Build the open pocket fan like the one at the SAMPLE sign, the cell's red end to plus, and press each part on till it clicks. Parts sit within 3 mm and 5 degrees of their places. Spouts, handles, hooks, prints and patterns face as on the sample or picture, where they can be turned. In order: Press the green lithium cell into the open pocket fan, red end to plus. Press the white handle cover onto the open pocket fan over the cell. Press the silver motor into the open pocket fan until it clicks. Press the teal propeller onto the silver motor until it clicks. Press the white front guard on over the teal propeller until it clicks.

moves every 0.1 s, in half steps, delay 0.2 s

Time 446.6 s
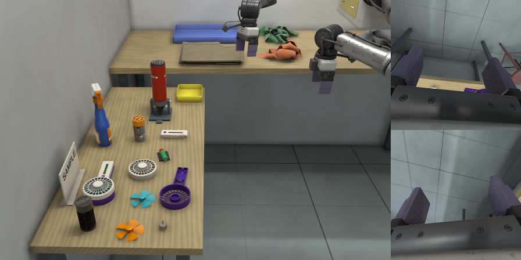C531 R553640643494599489464508593094e583598725 L611644563500600500497500400094e671609509

hold
B502500500
B508500499
B517500498
B527500498
B536500497
B543501496
B550501495
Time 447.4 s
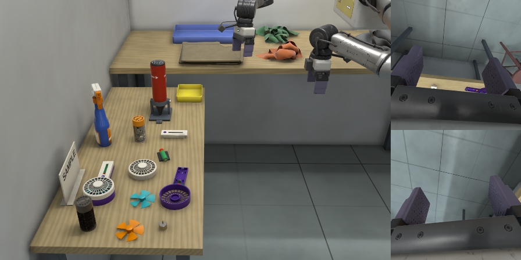C531 R545640644494599490465508593094e573598726 L603644564500600500496500400094e660609509

B557501495
B563501495
B567501494
B570501494
B573502493
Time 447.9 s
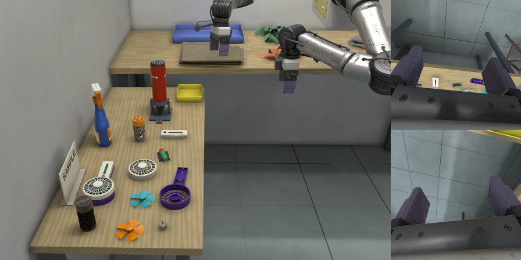C531 R517640647494599490467508594094e545598729 L573644566500600500495500400094e628609510

B575503493
B575503493
B574503494
B572504494
B570504494
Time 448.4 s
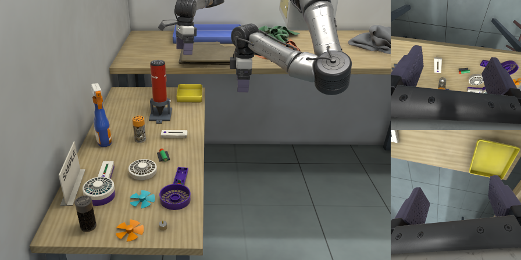C531 R483640651493599490469508595094e516598731 L537644568500600500492500400094e595609511

B566503494
B561503494
B554504495
B548504496
B540503497
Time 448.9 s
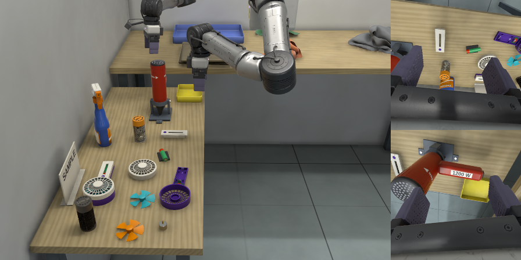C531 R447640655493599490471508595094e483598735 L500644571500600500490500400094e557609513

B533502497
B524502497
B515502498
hold
hold
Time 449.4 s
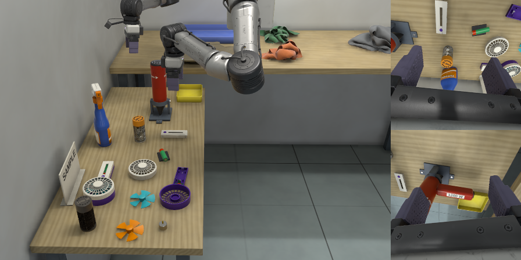C531 R428640657493599490472508596094e464598736 L479644573500600500489500401094e535609514

hold
R500504500 L500504500 B501500500
R499518499e500518500 L499518499e500518500
R499536501e500536500 L500536500e500536500
R501546501e500548500 L501546501e499548499
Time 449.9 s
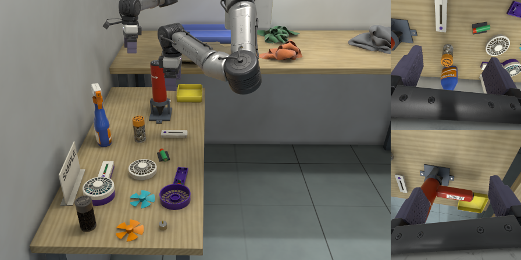C531 R427641657493599490472508596094e463598736 L478644572500600500489500401094e534609514

R503540500e500542500 L501540501e497542500
R499528499e500530500 L499528499e499532499
L499512499
hold
R500500500
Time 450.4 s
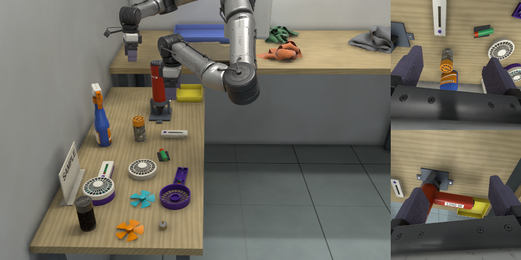C531 R426650657493599490472508596094e463608736 L478654573500600500489500401094e533618513

hold
hold
L499508493500508500460
L495518486500518500460
L491532473500534500460
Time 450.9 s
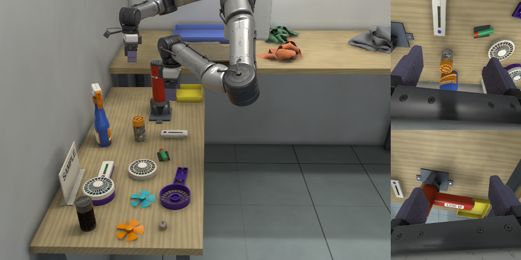C531 R426650657493599490472508596094e463608736 L478654572500600500489500401094e533619513

L485546462500548500500
L482558450500560500460
L480564445500568500460
L478568443500572500464
L478572443499572501500
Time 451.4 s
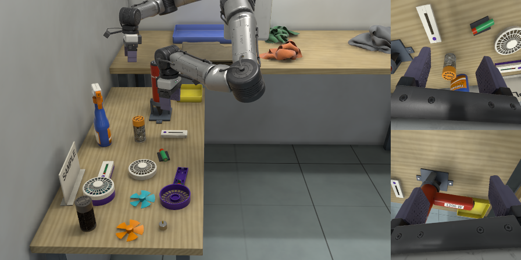C531 R426650657493599490472508596094e463608736 L475665563500600500452501412062e537612511

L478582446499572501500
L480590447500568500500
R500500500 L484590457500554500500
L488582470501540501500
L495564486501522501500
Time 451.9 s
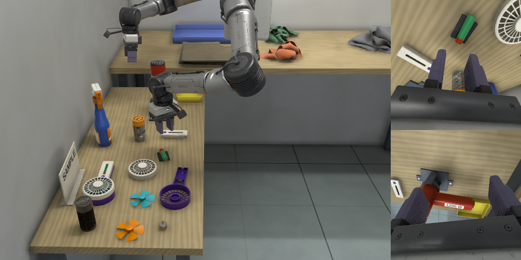C531 R426650657493599490472508596094e463608736 L470683551501600500412501452031e534609510

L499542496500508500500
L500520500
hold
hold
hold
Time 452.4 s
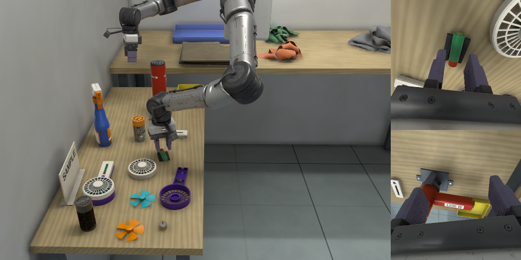C531 R426650657493599490472508596094e463608736 L468698547501600500405501469031e534617513

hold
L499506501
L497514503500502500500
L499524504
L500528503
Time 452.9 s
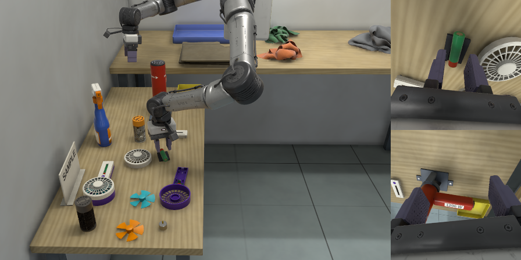C531 R426650657493599490472508596094e463608736 L468698547500600500405500469031e534617513

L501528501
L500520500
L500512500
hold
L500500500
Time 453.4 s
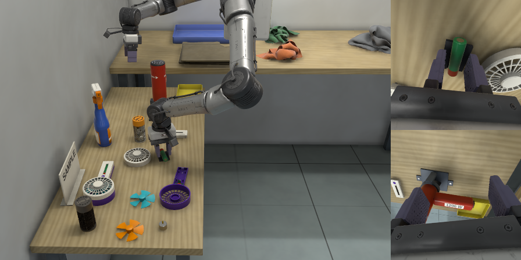C531 R426650657493599490472508596094e463608736 L468704547500600500405501469031e534623515

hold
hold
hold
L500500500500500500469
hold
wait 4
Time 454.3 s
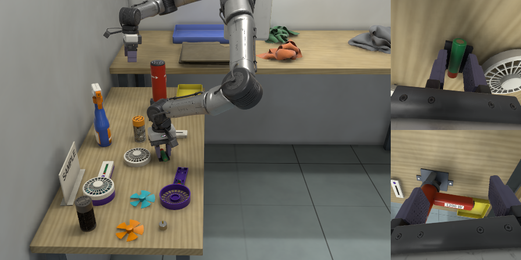C531 R426650657493599490472508596094e463608736 L468705547500600500405500469019e534623515

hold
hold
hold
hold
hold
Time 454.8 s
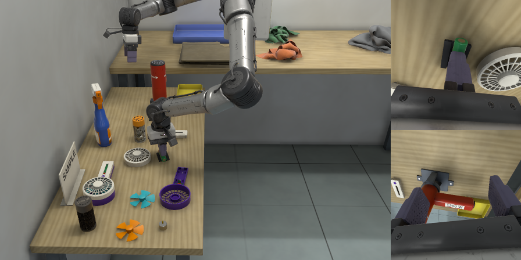C531 R426650656493599490472508596094e463608736 L467703547500600500405500470000e534622515

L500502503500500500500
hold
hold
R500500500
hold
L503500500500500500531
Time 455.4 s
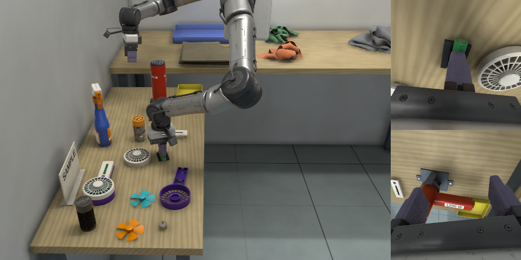C531 R426650657493599490472508596094e463608736 L467703547500600500405500470000e534622515

hold
L500496500
hold
L499494499
L500498500
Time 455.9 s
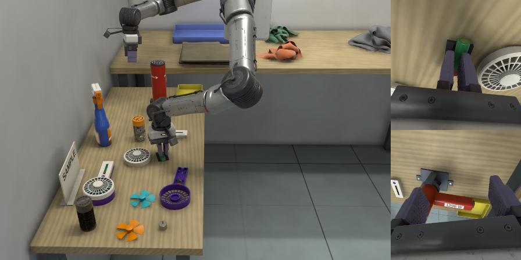C531 R426650657493599490472508596094e463608736 L467703547500600500405500470015e534622515

hold
hold
hold
L496504501500502500500
L493510501500504500500
L493514501
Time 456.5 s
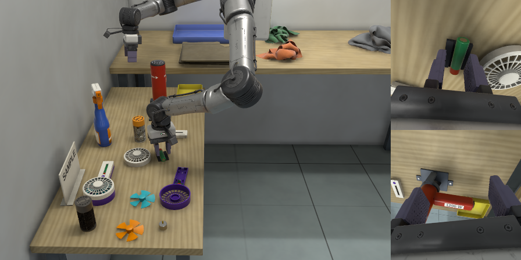C531 R426650657493599490472508596094e463608736 L467702547500600500405500470031e534621515

L497516500
hold
hold
L500500500
hold
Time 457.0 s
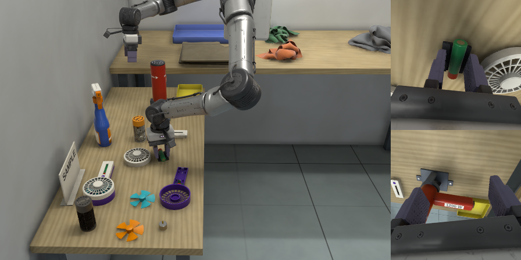C531 R426650657493599490472508596094e463608736 L466705547500600500404500471031e533624516

L500502500500500500469
hold
hold
hold
hold
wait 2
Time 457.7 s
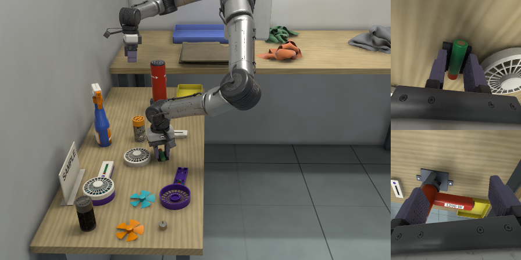C531 R426650657493599490472508596094e463608736 L466706547500600500404500471024e533624516

hold
L500496500
L500486500
L501474499500496500500
L504466490500476500500
L510462482500454500500
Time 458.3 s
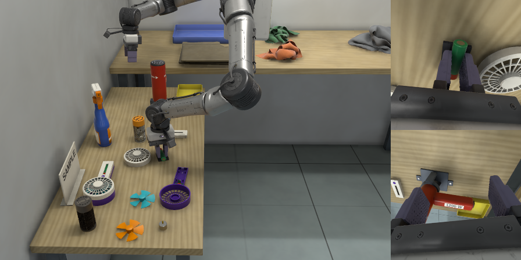C531 R426650657493599490472508596094e463608736 L466705547500600500404500471016e533623516

L515468475501440499500
L517478472500434500500e530486493
L517486472500430500500e537500501
L519490473500428500500
L517494472500430500500
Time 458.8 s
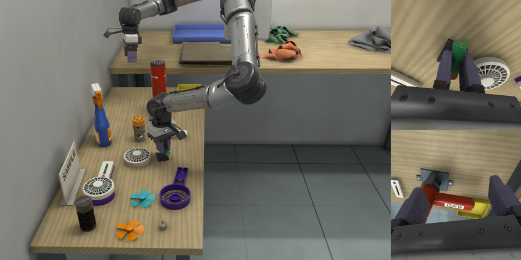C531 R426650657493599490472508596094e463608736 L469697542500600500422500437016e537617513

L516496471500430500500
L517496472500430500500
L517498472500430500500
L517500472499430499500
L517500472499430499500
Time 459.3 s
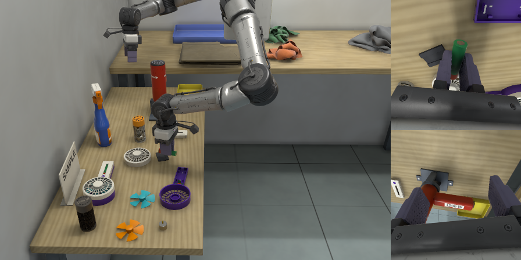C531 R426650657493599490472508596094e463608736 L473695535500600501474500403016e547620514

L516500473500430500500
L516500473500430500500
L517502472500428500500
L517502472500430500500
L517502472500430500500
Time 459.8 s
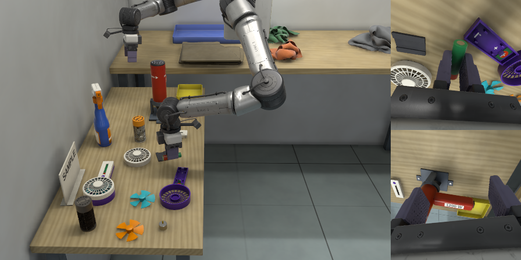C531 R426650657493599490472508596094e463608736 L478695528500600501536500407016e556626520

L517502472499430499500
L517504472499430499500
L516506473500430500500
L515508475500434500500
L514510478500440500500
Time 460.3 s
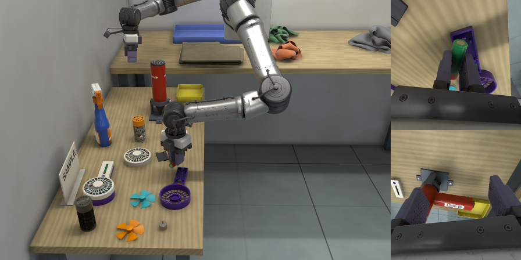C531 R426650657493599490472508596094e463608736 L482695521501600500584500445016e562634527

L509512483499458501500
L506516492499478499500
hold
L500504500500500500500
hold
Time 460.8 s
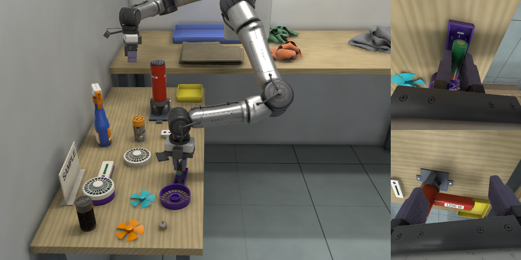C531 R426650657493599490472508596094e463608736 L485699516501600500599499487016e564641533

hold
L501506499
L500514497
L501522499
L500526500
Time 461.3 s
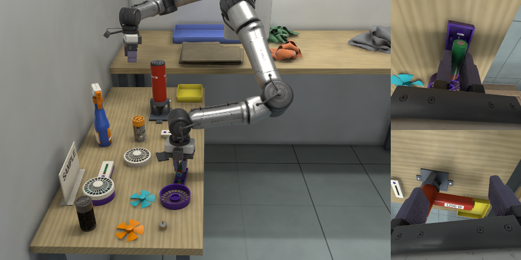C531 R426650657493599490472508596094e463608736 L485699516500600500599500486016e564641533

L499524501
L499518501
L500512500
hold
hold
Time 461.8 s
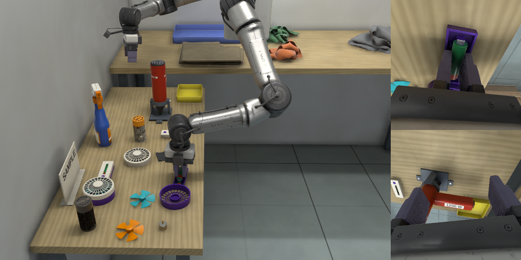C531 R426650657493599490472508596094e463608736 L485704516500600500599500486016e563642534

hold
L501512501
L501518501
L503526503
L503532503
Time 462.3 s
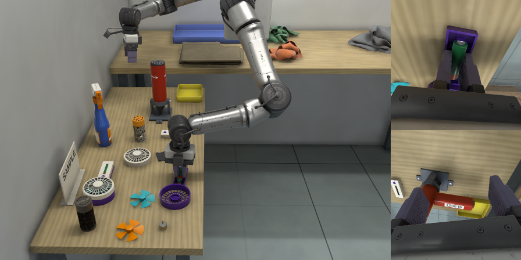C531 R426650657493599490472508596094e463608736 L485705516500600500599500486016e563643534

L504536504
L503542506
hold
L500502506
hold
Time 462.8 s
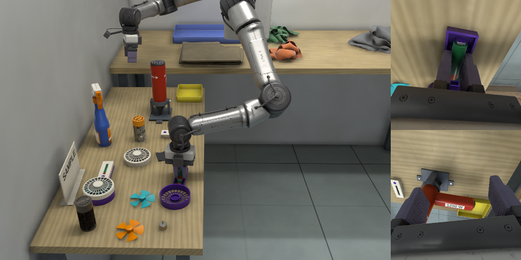C531 R426651656493599490472508596094e463608736 L485705516500600500599500486016e563643535

L499502504
hold
R500500500
hold
L500500500
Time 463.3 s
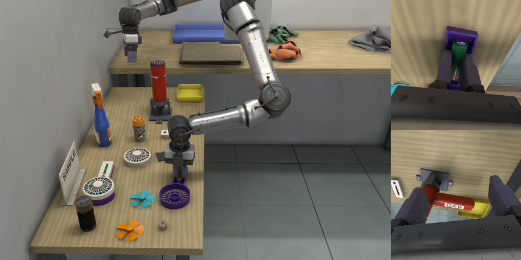C531 R426650657493599490472508596094e463608736 L485705517500600500599500486016e563643535

L500496500
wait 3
L500502500
L500504500
L500504500
hold
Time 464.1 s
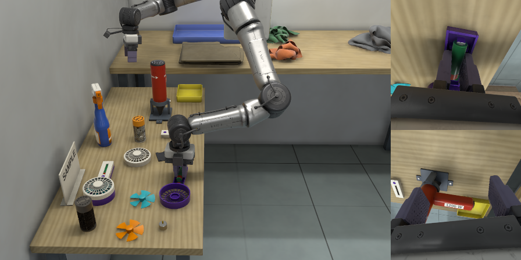C531 R426650657493599490472508596094e463608736 L485705517500600501599500486016e563643535

hold
L500502500500500500535
hold
hold
hold
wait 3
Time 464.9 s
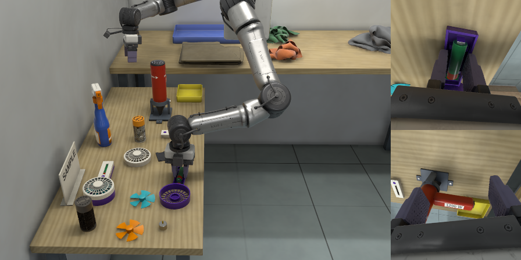C531 R426650657493599490472508596094e463608736 L485705517500600500599500486031e563643535

hold
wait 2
L500496500
L500484503
L498466507500514500500
L497454517500536503500
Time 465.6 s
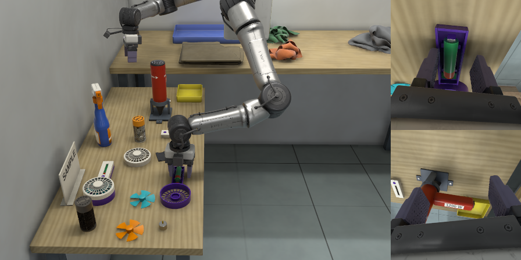C531 R426650657493599490472508596094e463608736 L485705517500600500599500486051e563643535

L495454527499554504500
L494466534500566506500
L495478538499572504500
L494486537499574504500
L495490538497572506500
